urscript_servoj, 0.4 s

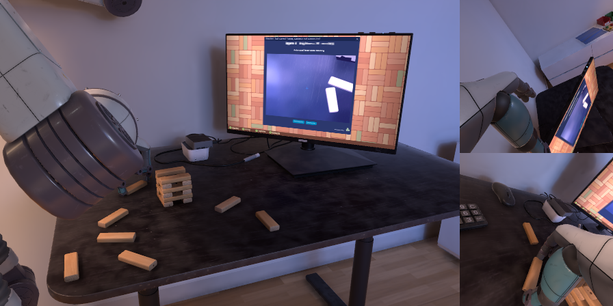R joints 34 38 -80 121 3 -66 56, 384 23 21, 0 -1 -100, 86 51 -1, 46, tips 22 12 153, 22 103 155, 9 53 89. L joints 81 13 -38 83 32 -106 36, 814 33 599, 0 0 -100, -100 0 0, 119, tips 21 14 152, 30 -130 154, 6 -130 154. Torso joints 566. Camera 142 -918 424, 47 82 -32, 86 -50 -1
servoj([0.6012, 0.6675, -1.3881, 2.1184, 0.0598, -1.1476, 0.9700]) # right
rq_move(157) # right
set_thumb([0.022, 0.012, 0.153]) # right
set_index([0.022, 0.103, 0.155]) # right
set_middle([0.009, 0.053, 0.089]) # right
servoj([1.4155, 0.2236, -0.6623, 1.4567, 0.5605, -1.8476, 0.6355]) # left
rq_move(0) # left
set_thumb([0.021, 0.014, 0.152]) # left
set_index([0.030, -0.130, 0.154]) # left
set_middle([0.006, -0.130, 0.154]) # left
set_torso([0.566])

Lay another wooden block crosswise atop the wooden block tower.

servoj([0.6484, 0.6934, -1.3796, 2.1828, 0.1368, -1.1809, 0.9396]) # right
rq_move(189) # right
set_thumb([0.022, 0.023, 0.153]) # right
set_index([0.023, 0.094, 0.155]) # right
set_middle([0.009, 0.054, 0.083]) # right
servoj([1.4148, 0.2229, -0.6630, 1.4546, 0.5602, -1.8462, 0.6350]) # left
set_thumb([0.021, 0.013, 0.152]) # left
